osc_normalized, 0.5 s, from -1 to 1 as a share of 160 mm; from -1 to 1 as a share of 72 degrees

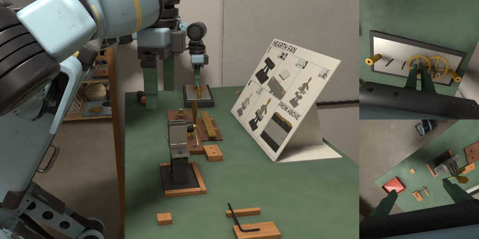R 345 -342 255, 0 0 -100, 34 94 0, 110. L 553 443 68, 0 0 -100, 11 99 0, 11. Base. Camera 295 -996 440, 12 93 -34, 99 -13 -2

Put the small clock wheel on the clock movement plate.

[0.000, 0.000, 0.000, 0.000, 0.000, 0.000, -1.00, 0.000, 0.000, 0.025, 0.000, 0.000, 0.000, 0.61, 0.000, 0.000, 0.000]
